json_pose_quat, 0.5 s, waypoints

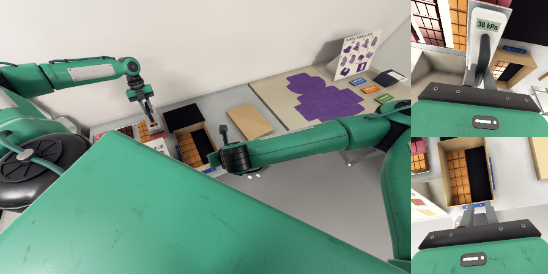R 354 99 208, 31 36 -88, 75 -66 0, 26. L 419 504 218, -24 -28 -93, 76 -65 0, 18. Base. Camera 117 34 744, 47 23 -85, 44 -90 0
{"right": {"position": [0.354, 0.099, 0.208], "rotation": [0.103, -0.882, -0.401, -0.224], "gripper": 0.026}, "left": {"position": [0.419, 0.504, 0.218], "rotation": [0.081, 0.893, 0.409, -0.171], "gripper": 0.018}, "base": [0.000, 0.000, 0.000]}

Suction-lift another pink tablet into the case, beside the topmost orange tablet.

{"left": {"position": [0.457, 0.386, 0.221], "rotation": [0.081, 0.895, 0.405, -0.168], "gripper": 0.000}}
